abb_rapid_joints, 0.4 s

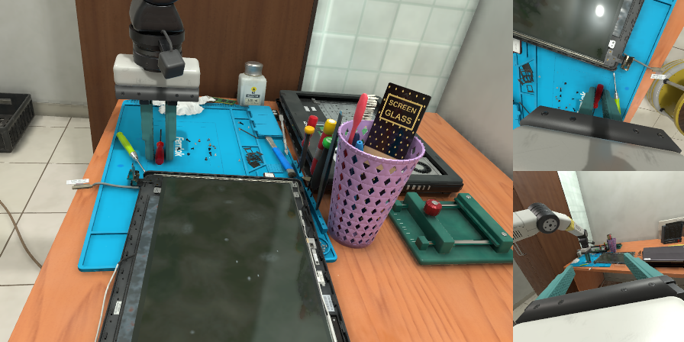R joints 18 40 1 123 87 77 13, 562 -24 256, 30 95 -7, 95 -30 1, 110. L joints 18 74 -54 56 47 63 -100, 613 591 17, -4 4 -100, -65 -76 0, 18. Camera 1042 243 343, -48 69 -54, 77 62 12
T_ROB_R: MoveAbsJ [18.3,40.4,0.7,123.2,86.6,77.2,13.5], vmax, fine, tool0;
T_ROB_R: g_MoveTo 110.0;
T_ROB_L: MoveAbsJ [17.6,73.6,-54.3,55.7,46.9,63.3,-100.1], vmax, fine, tool0;
T_ROB_L: g_MoveTo 18.1;

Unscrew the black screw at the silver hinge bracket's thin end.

T_ROB_L: MoveAbsJ [13.5,80.2,-61.6,47.2,38.7,68.6,-87.4], vmax, fine, tool0;
